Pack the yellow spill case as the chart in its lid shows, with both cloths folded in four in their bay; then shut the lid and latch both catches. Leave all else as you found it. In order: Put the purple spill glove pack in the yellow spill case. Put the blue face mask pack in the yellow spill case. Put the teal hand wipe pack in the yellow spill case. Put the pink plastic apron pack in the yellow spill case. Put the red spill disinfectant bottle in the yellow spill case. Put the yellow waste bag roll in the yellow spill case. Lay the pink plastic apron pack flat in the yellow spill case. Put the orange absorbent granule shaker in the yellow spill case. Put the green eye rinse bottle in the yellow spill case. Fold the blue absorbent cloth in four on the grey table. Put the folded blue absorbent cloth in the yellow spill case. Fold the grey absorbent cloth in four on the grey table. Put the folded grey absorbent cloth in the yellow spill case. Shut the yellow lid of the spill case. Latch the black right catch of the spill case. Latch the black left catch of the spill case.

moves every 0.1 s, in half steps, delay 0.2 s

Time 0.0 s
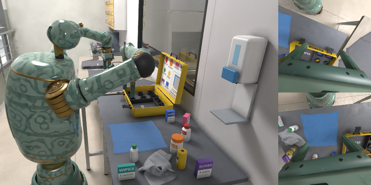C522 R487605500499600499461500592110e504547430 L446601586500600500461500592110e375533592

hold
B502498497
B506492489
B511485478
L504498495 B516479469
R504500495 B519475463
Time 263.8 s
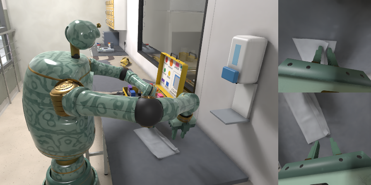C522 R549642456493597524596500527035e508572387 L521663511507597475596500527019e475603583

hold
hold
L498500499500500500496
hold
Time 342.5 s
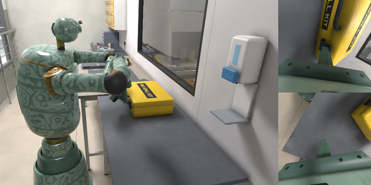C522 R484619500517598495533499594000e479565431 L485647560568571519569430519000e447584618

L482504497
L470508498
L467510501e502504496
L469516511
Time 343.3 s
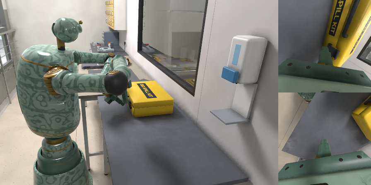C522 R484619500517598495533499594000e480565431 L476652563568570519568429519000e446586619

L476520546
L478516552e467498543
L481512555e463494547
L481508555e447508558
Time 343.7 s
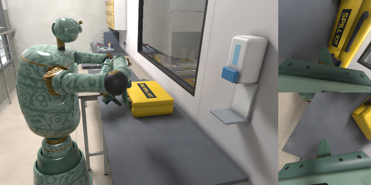C522 R484619500517598495533499594000e479565431 L470657573568570519568429519000e441589627

L482506558e430522564
L482504559e418522565
L482504559e417516558
L482506558e420506551
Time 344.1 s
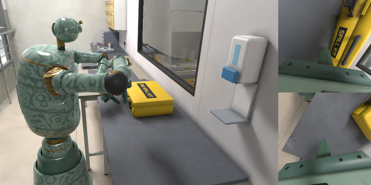C522 R484619500517598495533499594000e479565431 L466658585568571519568429519000e429591639

L483506556e420502545
L485504552e427498534
L487504542e439496526
L489502530e454500516
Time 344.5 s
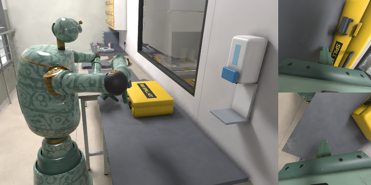C522 R484619500517598495533499594000e479565431 L463660598568570519568429519000e411593651

L494500519e470502509
L497500507e485502505
hold
hold
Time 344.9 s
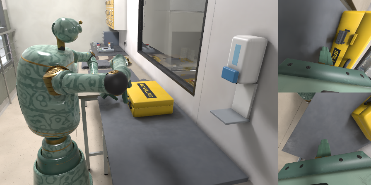C522 R484619500517598495533499594000e479565431 L461660603568570519568429519000e401592655

L500500500
hold
L498498504
L497498507
L496498516
L494498524
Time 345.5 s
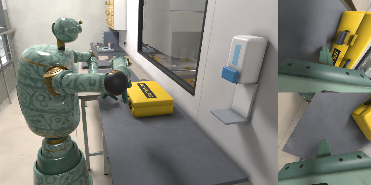C522 R484619500517598495533499594000e479565431 L461660604568570519568429519000e400592655

L494498530
L492496534
L492496534502500501500e452492510
L496494531e458494508
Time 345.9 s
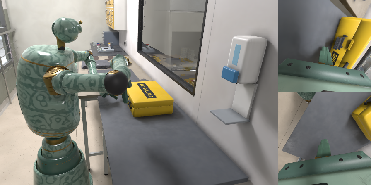C522 R484619500517598495533499594000e479565431 L460660608569570519568429519000e394590657

L500488522
L504482512
L506480507
L508478506
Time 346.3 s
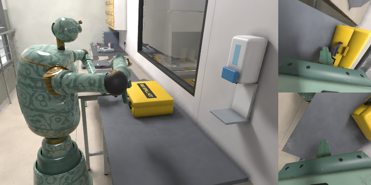C522 R484619500517598495533500594000e479565431 L459659615568570519568429519000e386588658

L511476505
L514476504
L514476504
L514478504
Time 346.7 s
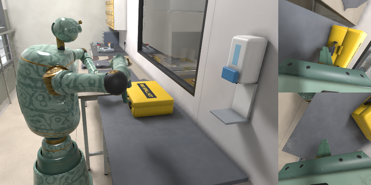C522 R484619500517598495533499594000e479565431 L460654616568571519568429519000e384586659

L514480504
L516482504
L514486504
L511490505
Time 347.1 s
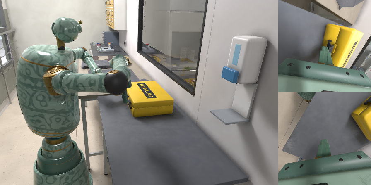C522 R484619500517598495533499594000e479565431 L463650617568571519568429519000e384585659

L509494504
L506494500
L504496500
hold
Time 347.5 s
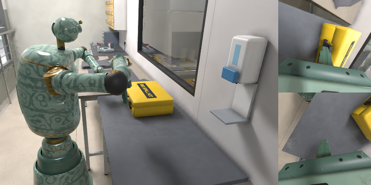C522 R484619500517598495533499594000e479565431 L466647618568571519568429519000e385584659

hold
L500498500
hold
hold
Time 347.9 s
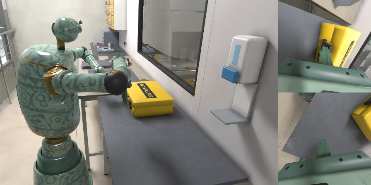C522 R484619500517598495533499594000e479565431 L467647618568570519568429519000e385584659

hold
L500500500
hold
L502500501
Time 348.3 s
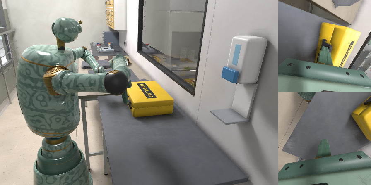C522 R484619500517598495533499594000e479565431 L467647618568571519568429519000e385584659

L504498502
L506498500
L506498500
L504500502
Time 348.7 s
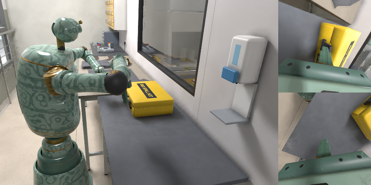C522 R484619500517598495533499594000e479565431 L468647618568571519568429519000e386584659

L504500502
L506500502
L506498502
hold
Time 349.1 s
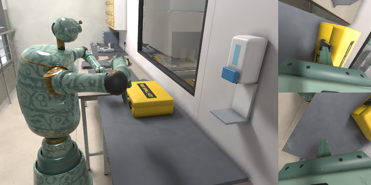C522 R484619500517598495533499594000e479565431 L469647618568571519568429519000e387584659

L506498502
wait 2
L502498501499500502500
R500500500500500500510 L500498500498500504500
R500500500500500500509 L496498498498500506500
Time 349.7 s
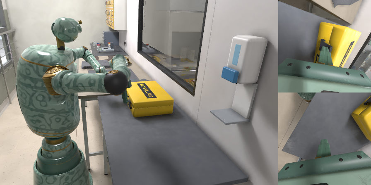C522 R484619500517598495533499594000e479565431 L469647618568571519568430519000e387584659

R500500500500500500510 L490498498496500509500
L483498495497500512500
R498498499500500500508 L480496496496500516500
L482490497495500517500
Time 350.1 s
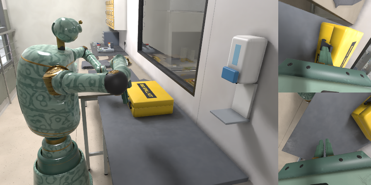C522 R484619500517598495533500594016e479565431 L468647618564575517572434520000e387583659

R498498499500500500508 L484482496494500519500
L488468497494500526500
R500500500500500500508 L491454501493498527500
L494448500493498527500e516460498
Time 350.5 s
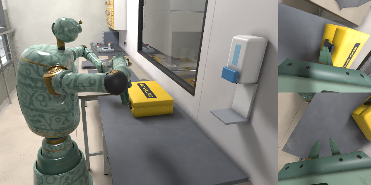C522 R484619500517598495533500594032e479565431 L464645617554583514580444522000e386580659

R498500499500500500508 L494448500492500529510
R498498499 L494448500493500527509
R500498500500500500508 L494448500494500524515
L494452500496500520500
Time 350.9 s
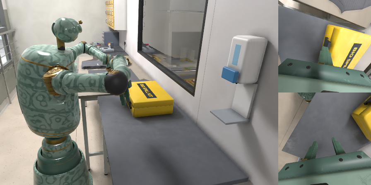C522 R484619500517598494533500594048e480565431 L462635617536593510589463525009e389573659

R498500499500500500508 L494452498495500517520
L494452498496500516500
R498498499500500500509 L494454500496500514520
R500498500 L494456500496500514500
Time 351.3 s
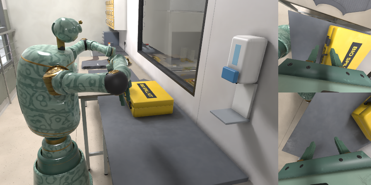C522 R484619500516598494533500594064e480565431 L461624617521598505594478526042e392567657

R500498500500500500505 L494458498496500514513
L494462498497500512500
L494468498498498510505
R498500499 L496476498500498506500
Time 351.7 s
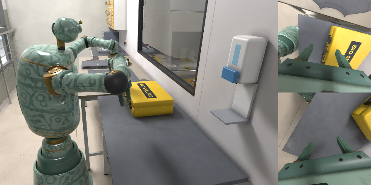C522 R484619500516598494533500594078e480565431 L460614616511599502596489526075e394562656

L497486501500500504500
hold
R500498500500500500503 L498498499
hold
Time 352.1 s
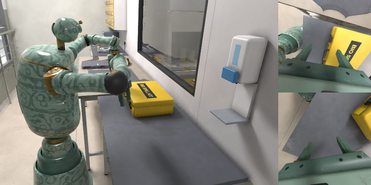C522 R484619500516598494533500594078e480565431 L459609616506600501596494527080e396559655

hold
R498500499
hold
hold
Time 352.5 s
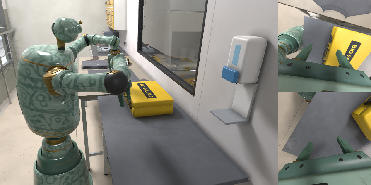C522 R484619500516598494533500594081e480565431 L459609616505600501596494527080e396559655

hold
hold
hold
hold
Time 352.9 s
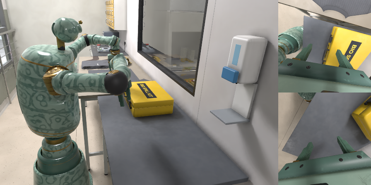C522 R484619500516598494533500594081e479565431 L459609616505600501596494527080e396559655

hold
hold
hold
hold
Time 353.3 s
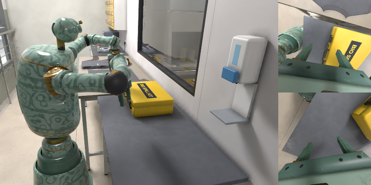C522 R484619500516598494533500594081e479565431 L459609616505600501596494527080e396559655

done
